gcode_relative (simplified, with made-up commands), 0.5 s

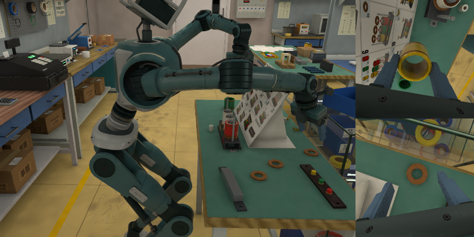R 621 -195 88, 36 21 -91, 49 -87 -1, 74. L 406 119 190, -1 1 -100, -100 1 1, 51. Base. Camera 158 -1161 525, -1 93 -37, 100 1 0

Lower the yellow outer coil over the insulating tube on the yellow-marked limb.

T2 G91 G1 X3.0 Y-90.5 Z19.5 A-0.2 B-0.3 C0.0 S46.6
